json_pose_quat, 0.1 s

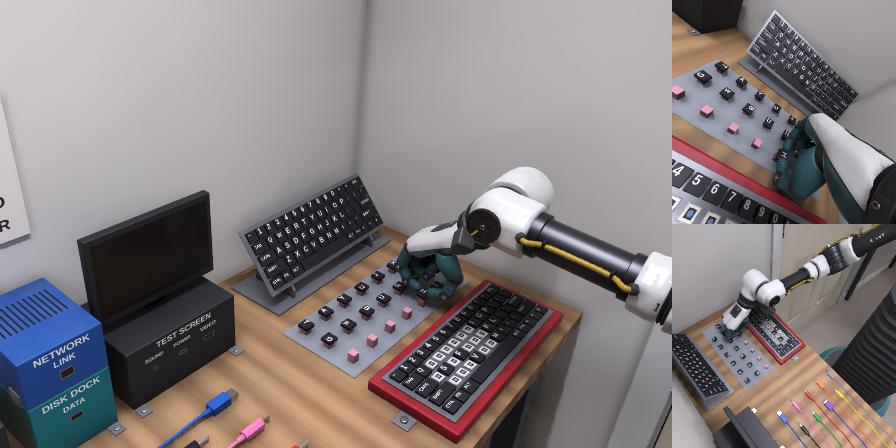R 496 -485 818, 0 0 -100, 100 -9 0, 4, tips 17 32 106, 18 59 108, 6 44 71, -10 40 63, -21 39 57. Base. Camera 202 226 1360, 47 -73 -49, -82 -56 5
{"arm": {"position": [0.496, -0.485, 0.818], "rotation": [0.001, 0.737, 0.676, 0.002], "gripper": 0.004, "thumb": [0.017, 0.032, 0.106], "index": [0.018, 0.059, 0.108], "middle": [0.006, 0.044, 0.071], "ring": [-0.010, 0.040, 0.063], "little": [-0.021, 0.039, 0.057]}, "base": [0.000, 0.000, 0.000]}

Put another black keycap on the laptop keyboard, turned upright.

{"arm": {"position": [0.491, -0.483, 0.830], "rotation": [0.000, 0.694, 0.720, 0.002], "gripper": 0.001, "thumb": [0.017, 0.034, 0.105], "index": [0.018, 0.057, 0.106], "middle": [0.006, 0.044, 0.069], "ring": [-0.010, 0.040, 0.061], "little": [-0.021, 0.040, 0.055]}}
